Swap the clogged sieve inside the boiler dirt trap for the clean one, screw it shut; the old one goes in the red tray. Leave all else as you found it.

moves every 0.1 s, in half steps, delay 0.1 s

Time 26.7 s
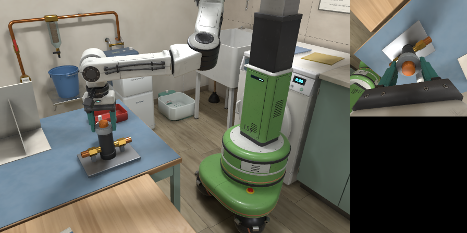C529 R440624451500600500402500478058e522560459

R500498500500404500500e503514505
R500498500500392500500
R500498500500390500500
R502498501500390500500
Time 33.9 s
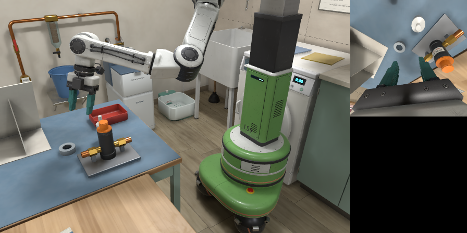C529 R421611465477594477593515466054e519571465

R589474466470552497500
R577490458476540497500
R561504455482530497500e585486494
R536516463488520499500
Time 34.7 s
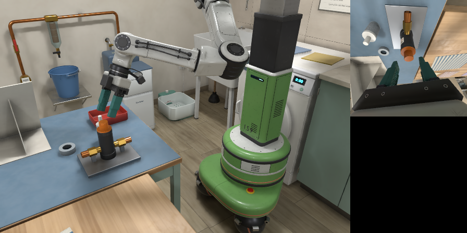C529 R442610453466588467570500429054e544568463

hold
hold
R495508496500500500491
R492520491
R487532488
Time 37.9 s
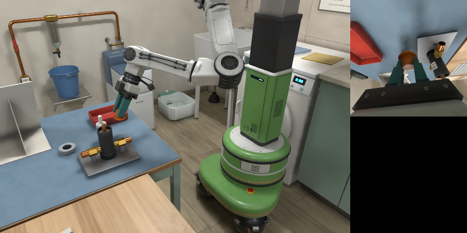C529 R445633489460588474554499416029e545581471

R506580523e508526521
R503566509500502500500
R501546502
R500528500
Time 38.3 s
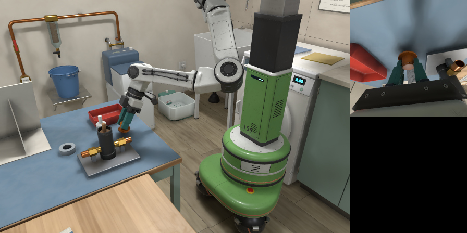C529 R445648492459588475552500414029e546586475

R500514500
hold
hold
R500498500500500500517
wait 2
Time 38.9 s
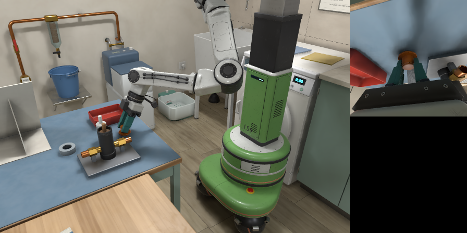C529 R445649492459588475552500414029e546587475

hold
hold
hold
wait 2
R505488504
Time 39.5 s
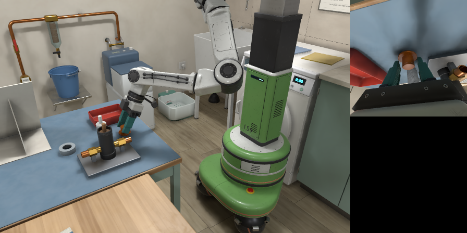C529 R445649492459588475552500414046e546586475

R512474508
R518462510
R519456508500500500494
R512448493500498500500
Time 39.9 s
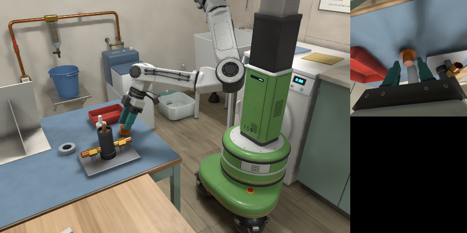C529 R448643493459588475552500414046e549584474

R507442477500496500500
R499434454501490498500
R495426434501486498500
R490426422500484500500e492460471
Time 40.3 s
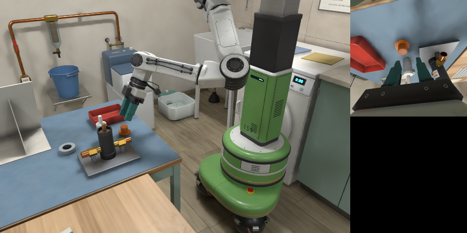C529 R449630486461588473556500417040e549579470

R487430417500484500500
R482434413500484500500
R482440411500484500500
R481454415500486500500
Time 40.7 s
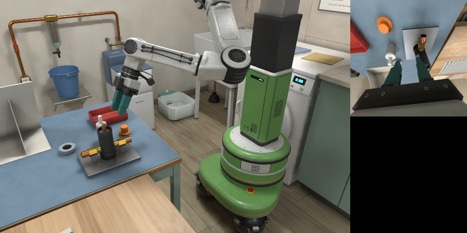C529 R446615468465588469565500424040e546571464

R480468425500490500500
R484488447500494500500e488482490
R489504467e495490494
R494508486
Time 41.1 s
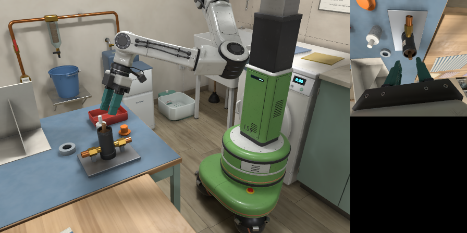C529 R443610454467589467570500429040e543567462

hold
hold
hold
hold
R497508497499500502489
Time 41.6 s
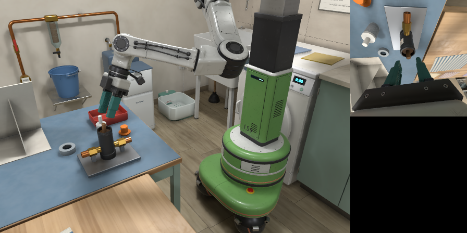C529 R442611453467588467570500429040e543567462

R492520491
R487532486
R486538485
R487534488
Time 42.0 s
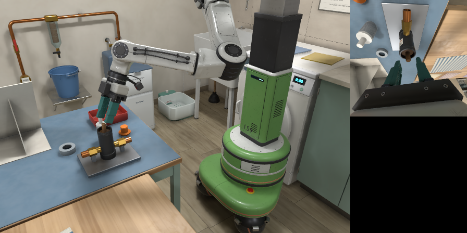C529 R440617451466588467570500429035e542570463

R490526491500498500466
R495514494
R498506499
hold
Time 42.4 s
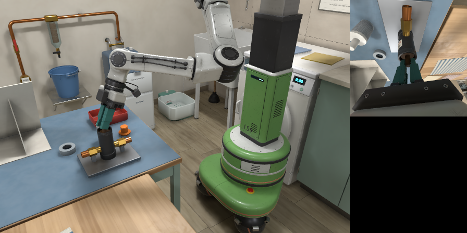C529 R438621449467588467571500429013e541571464

hold
R500486500
R500470500
R500452500e498472485
R500438500
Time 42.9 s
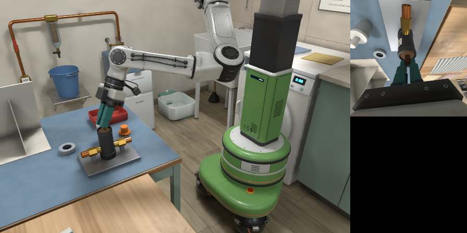C529 R438617449467588467571500429013e540569462

R500420500
R499410502
R498420508498502499500e491456481
R497436518500504500500e487464486
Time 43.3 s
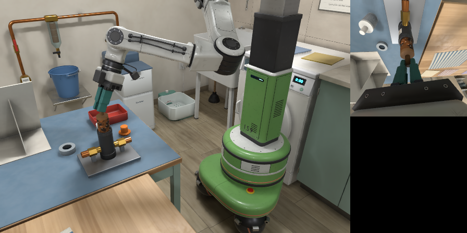C529 R438600450466588467571500429013e539560458

R491454543501508498500e482476490
R485468571501512498500e473486494
R478484596501516498500e461494497
R477494608502520499500e456500502
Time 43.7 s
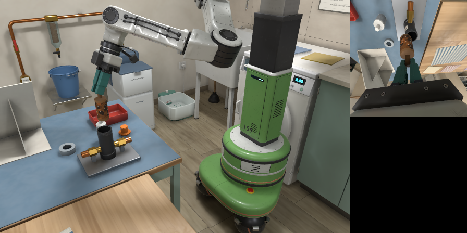C529 R436591461465588469565499424013e533556457

R475504612502524499500e453506505
R477512612501526498500e450512508
R475518612500528500500e449518512
R475522612502530501500e448516514
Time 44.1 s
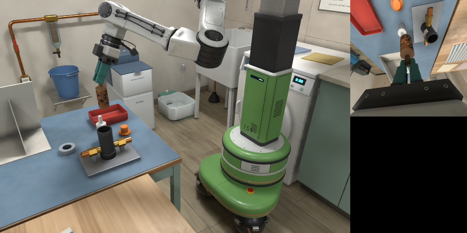C529 R431593485461589476551499414013e522559459

R476528610502528501500e447518516
R477536606499528502500e446522521
R478544602499526502500e448530526
R480552594499522502500e454534530
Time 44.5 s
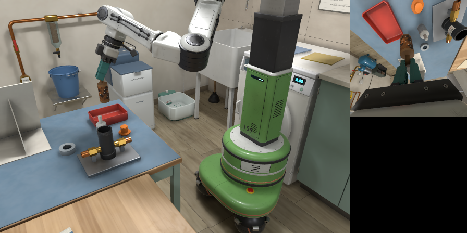C529 R425600508456589485532500405013e511563463

R485558579499518502500e467534528
R489560557499514502500e481532523
R495552532e495526515
R498538514500504500500
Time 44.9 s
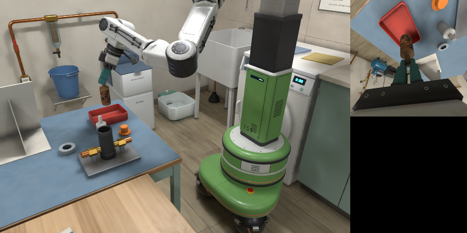C529 R422612523454588490520499402013e505570468

R499518504
R499506502500502500500
hold
R502498501
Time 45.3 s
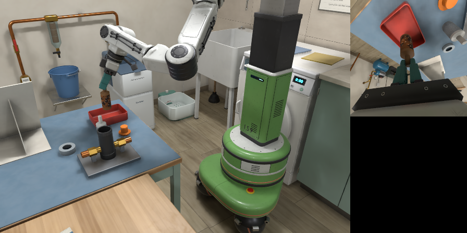C529 R422616524454588491519499402013e506571469

hold
hold
hold
R500512500
R500530500
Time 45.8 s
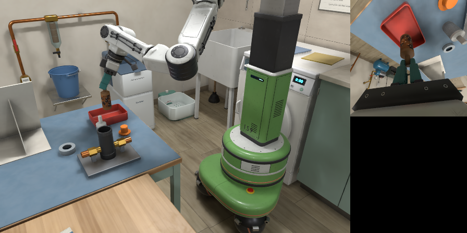C529 R422617524454588491519499402013e506571469

R500546500
R500554500
R500546500
R502530501
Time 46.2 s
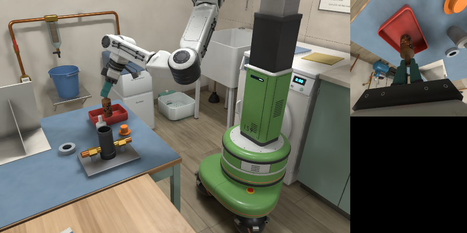C529 R422627524454588491519499402013e509576471

R502512501
hold
R500500500
hold
R500500500500500500521
hold
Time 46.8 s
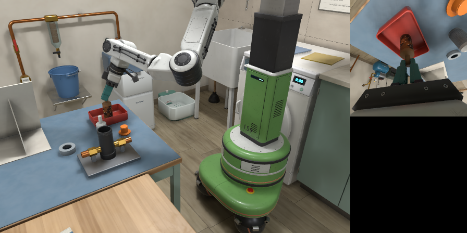C529 R422629524454588491519500402013e509577472

hold
hold
hold
hold
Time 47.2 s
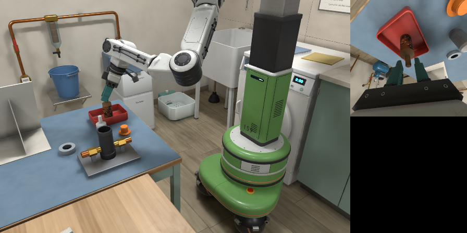C529 R422629524454588491519500402034e509577472

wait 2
R506488502
R514474502e501486490
R520462502
R521458498500498500510
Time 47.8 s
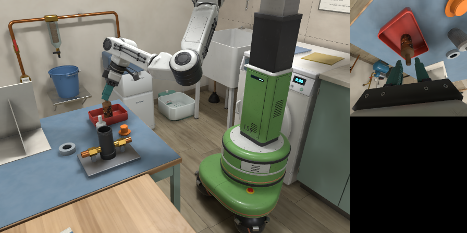C529 R424625524454588491519500402034e510575470

R519462478500494500500
R518468453500490500500
R518476424501482498500
R516482403501476498500e553480476
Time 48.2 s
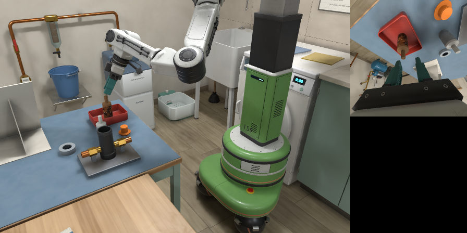C529 R428618517454588488524500403044e516572466

R513490391500472500500e554480479
R511498391500470500500e552488486
R509506398500472500500e544494492
R505512414499480502500
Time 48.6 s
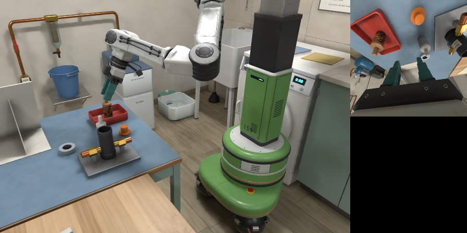C529 R431616494458588480544500410044e527569463

R499516441499488502500
R496518465500492500500
R496512484
hold
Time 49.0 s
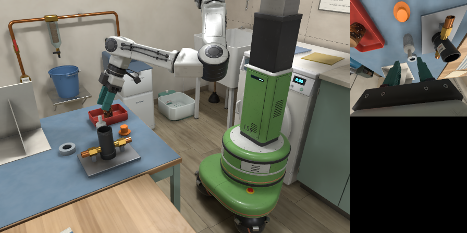C529 R431620483460588476552500414044e530570463

hold
hold
hold
R496508499498500501485
R491520495
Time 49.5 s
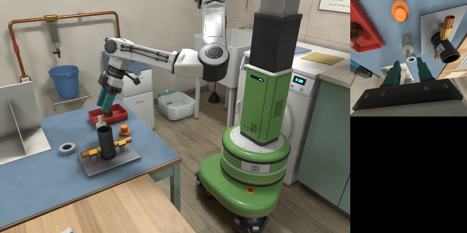C529 R431620483459588476552500414044e530570463

R486532492500500500500
R483538489
R484536489
R488526492500500500468
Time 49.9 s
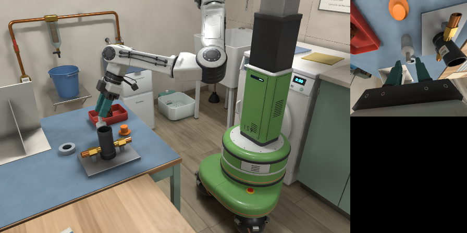C529 R427627481459588475552500414029e528574465

R493512496
R496504499
hold
hold
